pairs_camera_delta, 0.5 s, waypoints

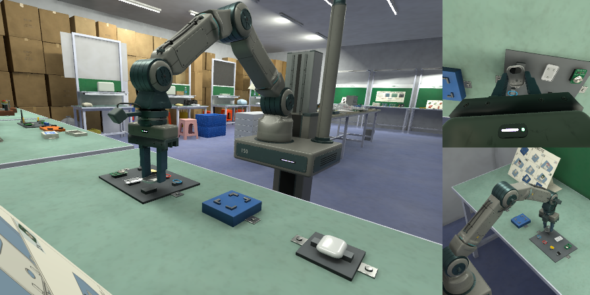R -159 64 572, -4 98 22, -88 -14 46, 37. Camera 240, 3 -98 -22

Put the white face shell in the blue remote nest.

position x=+131 y=-8 z=-58 rotation rx=-0.3 ry=+9.8 rz=+2.5 grip=-2
